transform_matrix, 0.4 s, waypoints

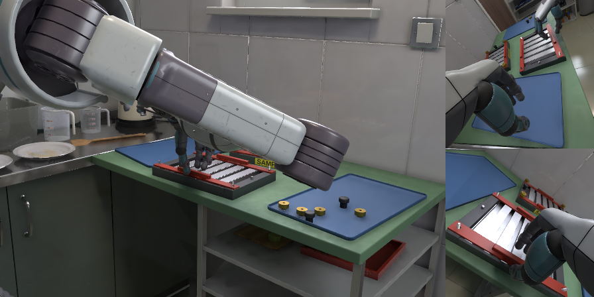R 552 23 61, 5 0 -100, 99 14 5, 35, tips 22 31 153, 30 86 155, 6 86 155. L 627 422 164, 0 0 -100, -41 91 0, 35, tips 21 -30 154, 30 -85 154, 5 -86 154. Base. Camera -315 -945 477, 69 67 -27, 71 -71 2
right matrix: -0.137 0.989 0.049 0.552 0.991 0.137 0.005 0.023 -0.002 0.049 -0.999 0.061; gripper: 0.035; thumb: 0.022 0.031 0.153; index: 0.030 0.086 0.155; middle: 0.006 0.086 0.155
left matrix: -0.910 -0.415 0.001 0.627 -0.415 0.910 -0.002 0.422 -0.001 -0.002 -1.000 0.164; gripper: 0.035; thumb: 0.021 -0.030 0.154; index: 0.030 -0.085 0.154; middle: 0.005 -0.086 0.154
base: 0.000 0.000 0.000

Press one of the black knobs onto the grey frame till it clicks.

right matrix: -0.118 0.992 0.041 0.557 0.993 0.118 0.003 -0.034 -0.002 0.041 -0.999 0.099; thumb: 0.022 0.030 0.153
left index: 0.030 -0.084 0.155; middle: 0.006 -0.085 0.154
